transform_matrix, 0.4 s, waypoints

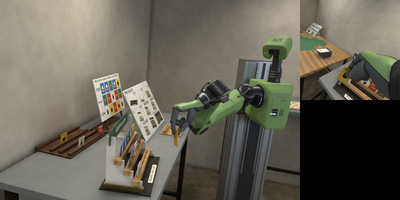R 488 -621 233, 26 -30 -92, -1 -95 31, 0, tips 20 48 121, 20 60 126, 5 35 76, -9 33 67. Base. Camera 1343 -850 552, -96 14 -23, 13 99 7
matrix: 0.967 -0.013 0.255 0.488 0.068 -0.950 -0.305 -0.621 0.246 0.312 -0.918 0.233; gripper: 0.000; thumb: 0.020 0.048 0.121; index: 0.020 0.060 0.126; middle: 0.005 0.035 0.076; ring: -0.009 0.033 0.067
base: 0.000 0.000 0.000

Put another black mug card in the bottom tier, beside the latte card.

matrix: 0.972 -0.226 0.059 0.428 -0.191 -0.916 -0.353 -0.696 0.134 0.332 -0.934 0.145; thumb: 0.021 0.055 0.118; index: 0.021 0.053 0.124; middle: 0.005 0.034 0.077; ring: -0.009 0.032 0.067
